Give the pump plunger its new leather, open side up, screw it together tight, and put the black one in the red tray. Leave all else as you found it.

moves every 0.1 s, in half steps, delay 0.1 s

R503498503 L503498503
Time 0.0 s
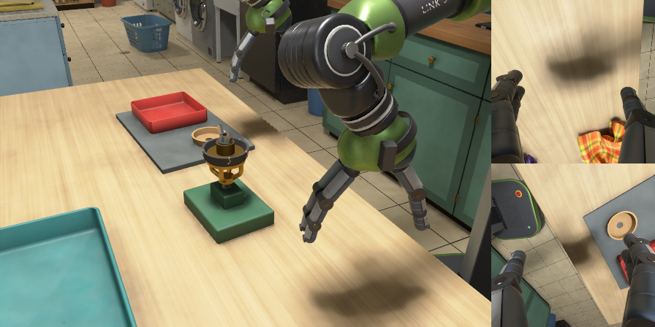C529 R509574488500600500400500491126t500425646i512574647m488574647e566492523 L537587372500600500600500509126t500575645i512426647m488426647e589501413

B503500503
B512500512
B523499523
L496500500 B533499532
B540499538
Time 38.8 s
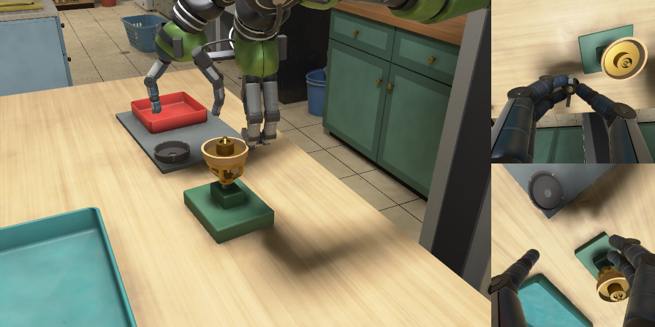C529 R470579452500600500600500498093t500445646i512555647m488555647e551512509 L500568404501600497480504598009t500511645i512485647m488485647e585517421

R453580580 L445514597498518501500
R457584574 L455518575498512501500
R463576563 L473518550
R471564551 L487510527
R484544535 L498504510
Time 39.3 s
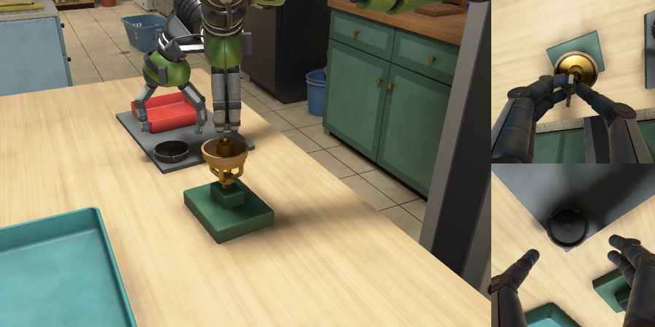C529 R459596468500600500600500498093t500445646i512555647m488555646e545511513 L490572421501600495490505599009t500511645i512485647m488485647e576514426

R492522518
hold
hold
hold
L503504501
L501510502
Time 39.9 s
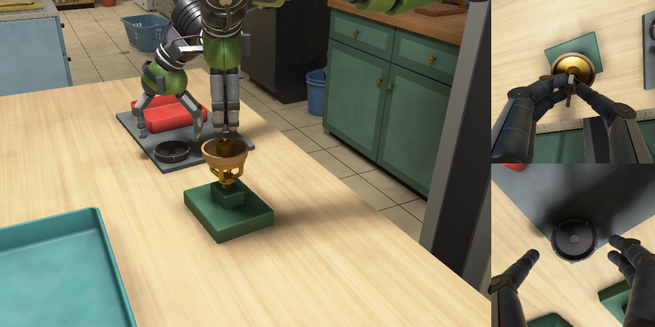C529 R458601471500600500600500498093t500445646i512555647m488555646e542510514 L490572422500600495490505599009t500511645i512485647m488485647e576514426

L501514502
L501516502502500499500
L503516501
L503516501
hold
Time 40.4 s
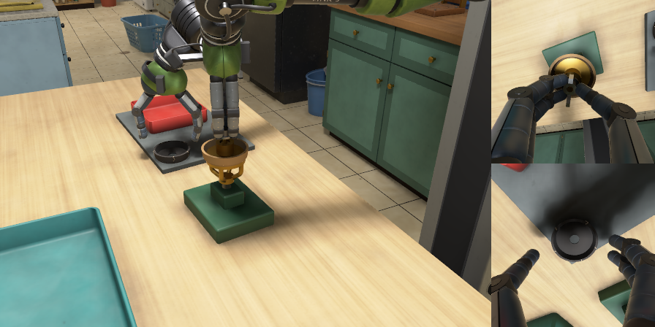C529 R457601471500600500600500498093t500445646i512555647m488555646e542510514 L490575422501600496490504599009t500511645i512485647m488485647e576514426

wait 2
Lt500493497i500507498m500507498
Lt500498499i500502499m500502499
L503498501t500501500i500499500m500499500
Lt500502500i500498500m500498500
L504494494504500500500t500503500i500496500m500496500
L507492486509498501500t500504500i500495500m500495500
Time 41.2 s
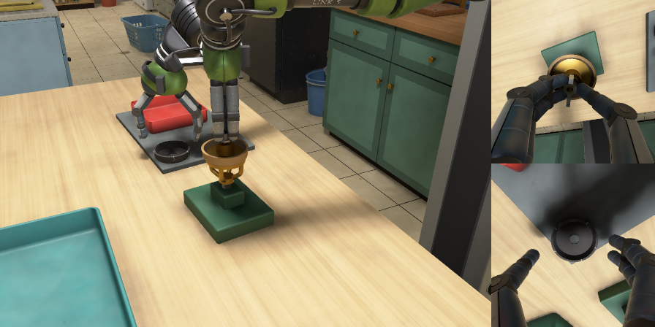C529 R458601471500600500600500498093t500445646i512555647m488555646e542510514 L490576422501600496490504599011t500513645i512484647m488485647e575514426

L518488482509494501500t500515500i500488500m500488500
L531486481505488502500t500519500i500489500m500489500
L544490471501484502500t500518499
L547494457500482500500t500507500
L515498437500482500500t500499500
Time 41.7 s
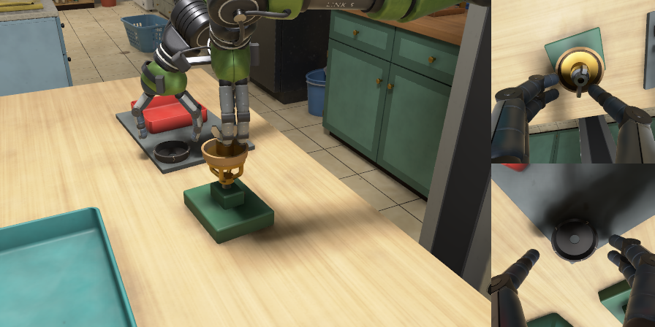C529 R457601471500600500600500498093t500445646i512555647m488555646e542510514 L494575418500600500485500599042t500532645i512472647m488473647e580516425

L473498431500482500500
L437500468500482500500t500494500
L426500520498480501500t500494500
L466498568498480501500
L523498586498480501500t500499501
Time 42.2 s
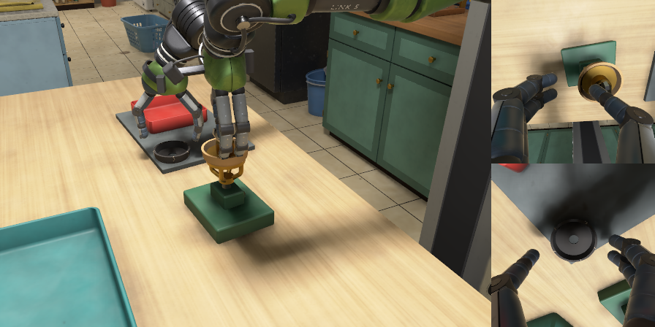C529 R458600471500600500600500498093t500445646i512555647m488555646e542510514 L489575410500600501472499596041t500529645i512471647m488471647e576513421

L575500549500482500500t500502501
L591498495500482500500t500503501
L554500443500482500500t500503500
L496500424500482500500
L441502457500482500500
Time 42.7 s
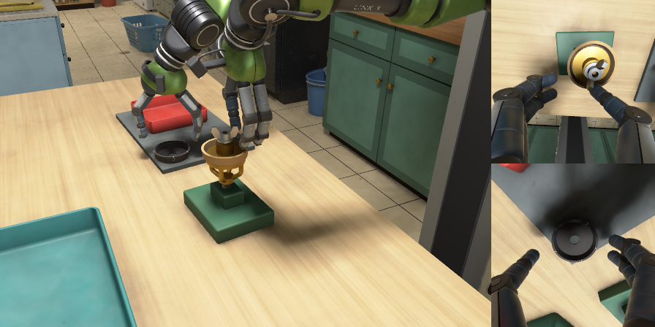C529 R458600471500600499600500498093t500445646i512555647m488555646e543510514 L498574415500600500458500591044t500532646i512471647m488471647e588519426

L420502512500482500500t500497499
L456500566500482500500
L514498590500482500500
L571498557498482501500
L594496502498482501500
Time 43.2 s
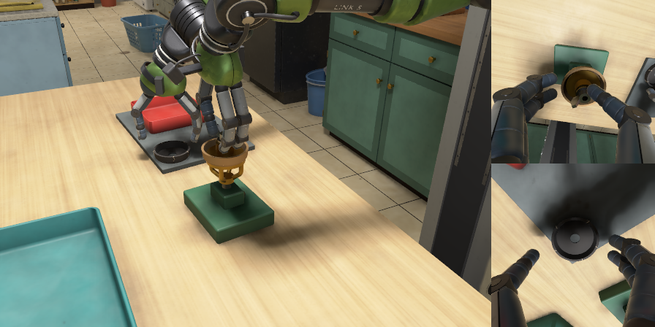C529 R457601470500600500600500498093t500445646i512555647m488555646e542510514 L489575416500600501446500584040t500528645i512471647m488471647e583517425

L558498448500482500500t500502501
L502500421500482500500t500499500
L443502452500482500500
L418502506500482500500
L450500562500482500500t500498500
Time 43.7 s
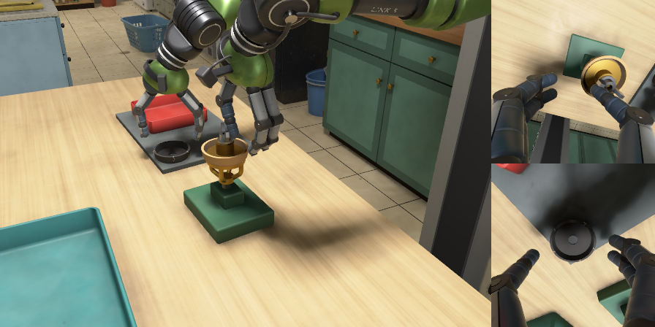C529 R458600471500600500600500498093t500445646i512555647m488555646e542510514 L497575411500600500436500577043t500531646i512471647m488471647e589519425

L505500591500480500500
L567498561498480501500t500502501
L593496509498482501500
L564498452500482500500t500502500
L509500423500482500500
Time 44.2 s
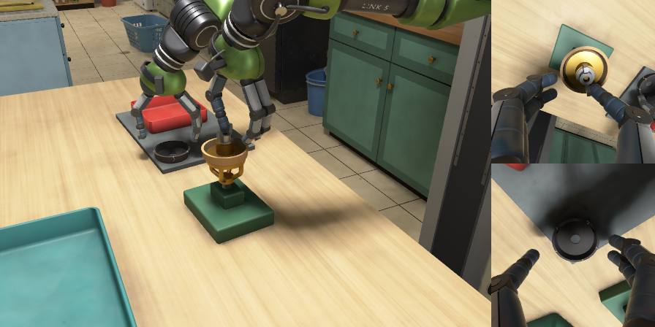C529 R457601471500600500600500498093t500445646i512555647m488555646e543510514 L497575420500600500425500567044t500532646i512471647m488471647e595521430

L448502448500482500500t500498499
L419502497500482500500t500497499
L445500555500482500500t500498500
L495498587500482500500
L547498571498482501500t500502501
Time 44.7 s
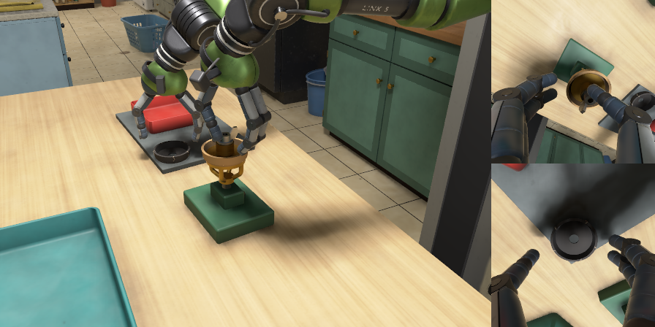C529 R457601470500600500600500498093t500445646i512555647m488555646e542510513 L491576414500600501417500556040t500528645i512471647m488471647e590519427

L571496535500482500500t500503500
L566498496500482500500
L546500474500482500500
L522502469500482500500
L507500475500482500500t500497500
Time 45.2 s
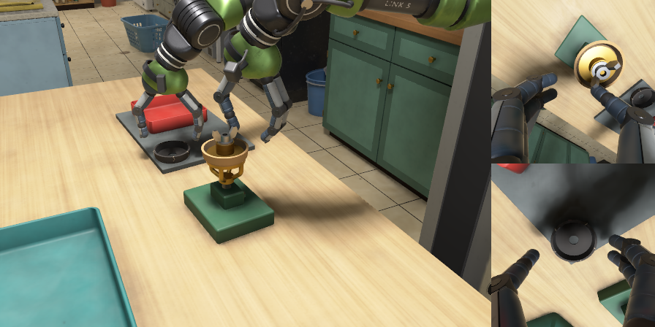C529 R458600471500600500600500498093t500445646i512555647m488555646e542510514 L501575421500600500410500544045t500533646i512471647m488471647e602523432

L500500485500482500500
L499498492500482500500t500496500
hold
hold
Lt500497500
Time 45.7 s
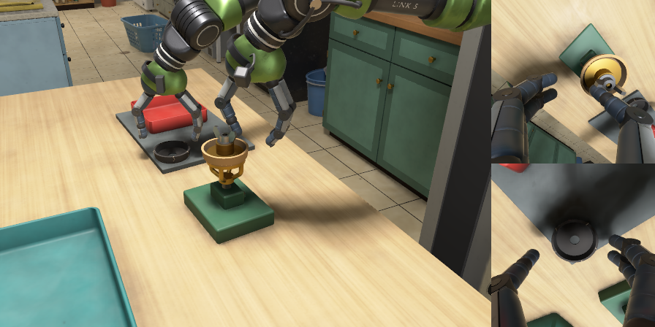C529 R457601471500600500600500498093t500445646i512555647m488555646e542510514 L502575418500600501406500533043t500531646i512471647m488471647e603523432

hold
hold
Lt500497499
R503498501 L501498497t500493500i500506500m500505500
L504488498t500494500
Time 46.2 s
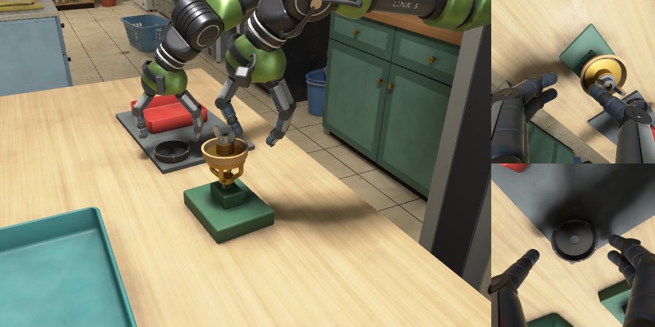C529 R458601471500600500600500498093t500445646i512555647m488555646e542510514 L502575418500600501405500533042t500530646i512471647m488471647e603523432

L499478503t500495500i500506500m500505500
L476474506t500496500i500506500m500505500
L452476509500502500500t500498500i500502500m500501500
L435486510t500493498i500505498m500505499
L430496510t500490497i500510497m500509498
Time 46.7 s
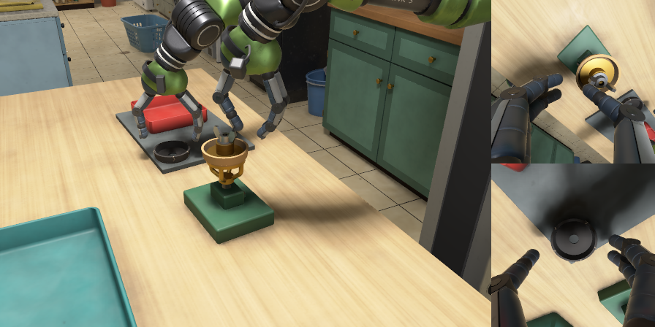C529 R458600471500600500600500498093t500445646i512555647m488555646e542510514 L499572419500600501405500532024t500520645i512478647m488478647e600522431

L451512507t500503501i500501500m500502500
L477522503
L496522502t500507502
L503514501498504501500
L503506503498518501500
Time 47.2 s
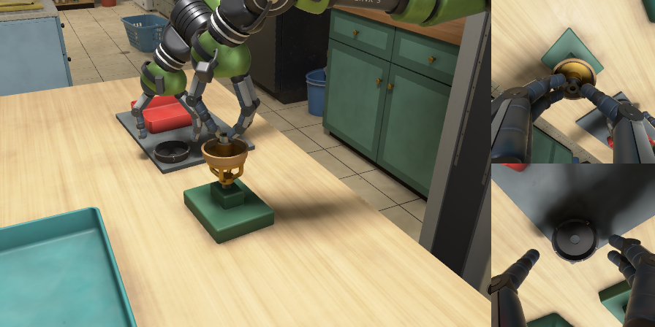C529 R457601471500600500600500498093t500445646i512555647m488555646e542510514 L489575419500600501406500533023t500520645i512481646m488481646e591520430

L501502502500532500500
L499500503500540500500
L499500503500544500500
L502500504500544500500
L502500504500546500500
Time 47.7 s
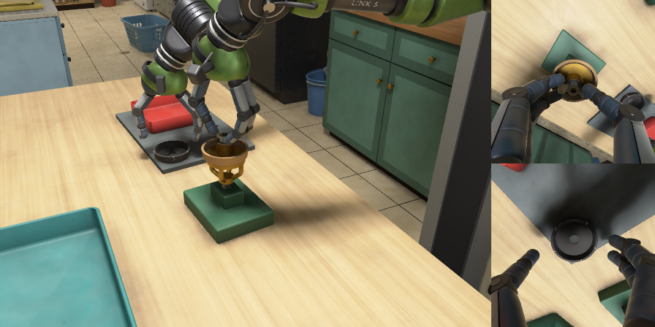C529 R458601471500600500600500498093t500445646i512555647m488555646e542510514 L489576419500600500415500552024t500521645i512480647m488480646e589519429

L502500504502546499500
L502500504502546499500
L502500504500544500500
L502500504500544500500
L502498506500546500500
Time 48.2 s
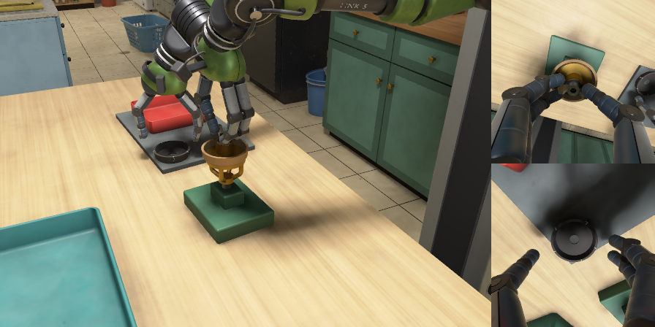C529 R458601471500600500600500498093t500445646i512555647m488555646e543510514 L489576420500600500436500577024t500521645i512480647m488480646e584518427

L502498506500546500500t500501501
L502498506500546500500
L504500505500546500500
L504500505500546500500m500501500
L504500505500548500500
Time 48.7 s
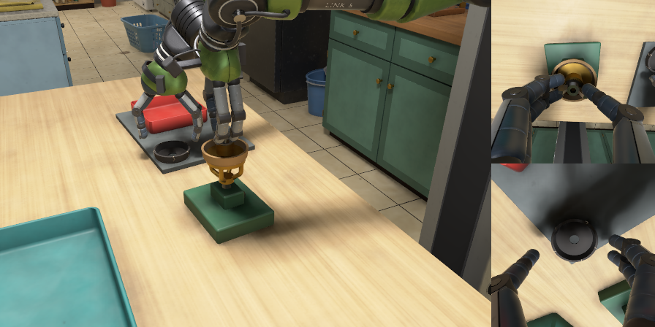C529 R458601471500600500600500498093t500445646i512555647m488555646e543510514 L488576420500600500465500593024t500521646i512480647m488479647e579515425

L504500505500548500500t500502500
L504500505500548500500
L504500505500548500500
L504500505499546498500m500502500
L504500505499542498500
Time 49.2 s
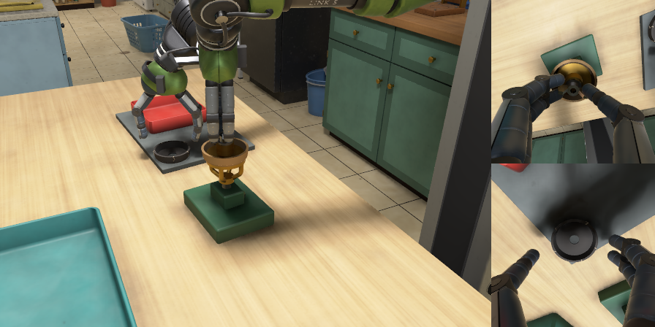C529 R458601471500600500600500498093t500445646i512555647m488555646e543510514 L488576421499600500497500600024t500521645i512480647m488480647e573512424

L506500504500534500500
L505500502500524500500
hold
L505500502
hold
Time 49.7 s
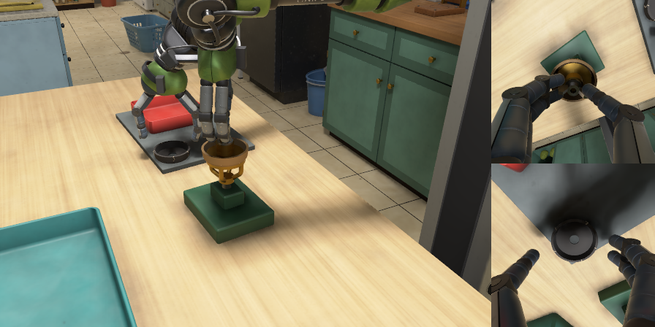C529 R458601471500600500600500498093t500445646i512555647m488555646e543510514 L488576421500600500516500599024t500521645i512480647m488480647e570510424

hold
R503508501500498500500 L505498502500490500500
R503520501 L504492500500476500500t500506500i500495500m500498500
R504532500 L506474500500476500500t500517500i500487500m500487500
R504536500 L507454497500484500500t500528499i500479500m500478499
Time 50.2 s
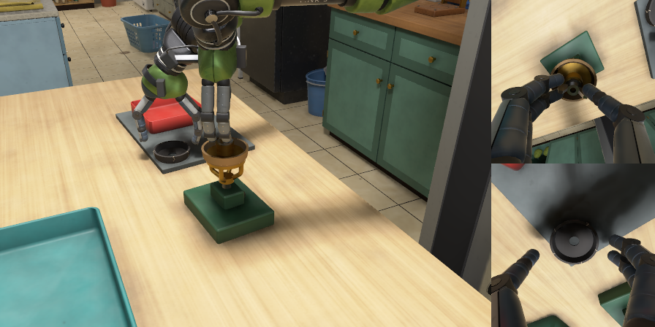C529 R458603471500600500600500499093t500445646i512555647m488555646e542510513 L488575421500600500508500600028t500523645i512478647m488479647e571511424

R504536500 L516434482500488500500t500530498i500478500m500473499
R503532501t500503500i500496500m500495500 L527428465500484500500t500514500m500483500
R503522501t500511500i500488500m500488500 L539430449500478500500t500502500m500493500
R503512501i500488500m500487500 L546438438500474500500
Rt500511500i500488500m500488500 L545452442499476498500i500499500
